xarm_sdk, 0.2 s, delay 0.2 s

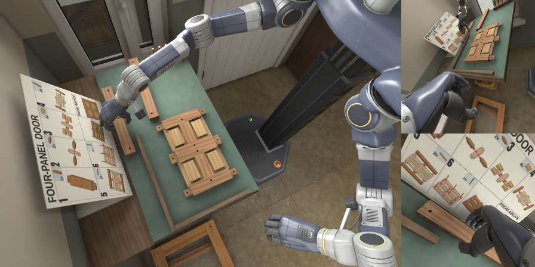R 736 -172 51, -1 0 -100, 100 1 -1, 47, tips 15 16 124, 21 78 125, 4 78 125, -12 78 122, -28 80 110. L 388 386 143, -1 0 -100, -71 70 1, 46, tips 15 -16 124, 21 -77 126, 4 -77 126, -13 -78 122, -28 -80 109. Base. Camera 657 256 825, -23 -32 -92, -90 42 8
right.set_servo_cartesian([735.8, -172.2, 50.9, -179.7, 0.0, 90.7])
right.set_gripper_position(416)
right.move_thumb(14.6, 15.7, 124.3)
right.move_index(20.9, 77.9, 125.3)
right.move_middle(3.8, 77.6, 125.3)
right.move_ring(-12.1, 78.4, 121.6)
right.move_little(-27.8, 80.2, 109.5)
left.set_servo_cartesian([388.3, 386.3, 143.2, 179.6, -0.2, -134.8])
left.set_gripper_position(408)
left.move_thumb(15.1, -16.2, 124.5)
left.move_index(21.1, -77.4, 125.6)
left.move_middle(3.7, -77.2, 125.5)
left.move_ring(-12.8, -78.3, 122.0)
left.move_little(-27.7, -79.6, 109.2)
base.move(0.0, 0.0, 0.0)

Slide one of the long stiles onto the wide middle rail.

right.set_servo_cartesian([736.1, -171.7, 41.9, -180.1, -0.2, 90.3])
right.set_gripper_position(417)
right.move_thumb(14.7, 16.1, 124.3)
right.move_index(20.9, 77.5, 125.2)
right.move_middle(4.0, 77.3, 125.6)
right.move_ring(-12.1, 78.6, 121.6)
right.move_little(-27.7, 80.4, 109.5)
left.set_servo_cartesian([388.4, 386.3, 143.2, 179.7, -0.2, -134.8])
left.set_gripper_position(405)
left.move_thumb(15.3, -15.7, 124.5)
left.move_index(21.1, -77.5, 125.6)
left.move_middle(3.7, -77.1, 125.5)
left.move_ring(-12.8, -79.0, 121.9)
left.move_little(-27.7, -79.3, 109.1)
base.move(0.1, 0.0, 0.0)
